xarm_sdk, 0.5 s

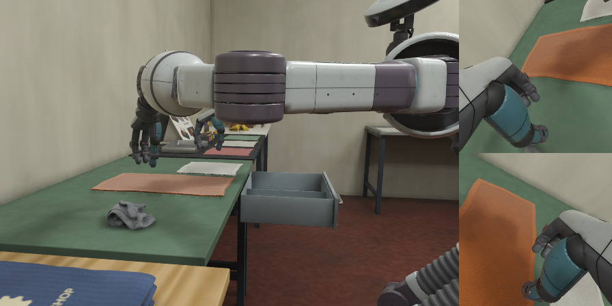R 809 -113 947, 1 -1 -100, 100 -3 1, 60, tips 21 18 153, 30 98 155, 6 98 155. L 821 265 951, 0 -1 -100, -86 50 0, 48, tips 21 -24 153, 30 -92 155, 6 -93 154. Base. Camera 138 1189 1149, 40 -90 -16, -91 -41 1
right.set_servo_cartesian([809.2, -112.7, 947.5, 179.6, 0.4, 88.1])
right.set_gripper_position(429)
right.move_thumb(21.3, 17.7, 153.2)
right.move_index(29.8, 98.0, 154.8)
right.move_middle(5.9, 98.2, 154.6)
left.set_servo_cartesian([820.8, 264.9, 951.0, -179.9, -0.5, -120.2])
left.set_gripper_position(346)
left.move_thumb(21.4, -23.7, 153.0)
left.move_index(29.8, -92.4, 154.5)
left.move_middle(5.9, -92.7, 154.3)
base.move(0.0, 0.0, 0.0)

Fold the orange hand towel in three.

right.set_servo_cartesian([809.4, -112.3, 947.2, 179.8, 0.5, 88.0])
right.set_gripper_position(430)
right.move_thumb(21.3, 17.8, 153.2)
right.move_index(29.8, 97.8, 154.7)
right.move_middle(6.0, 98.3, 154.6)
left.set_servo_cartesian([820.9, 265.7, 950.6, -179.8, -0.5, -120.1])
left.set_gripper_position(345)
left.move_thumb(21.3, -23.9, 153.0)
left.move_index(29.1, -92.9, 154.1)
base.move(-7.5, 16.0, -7.9)
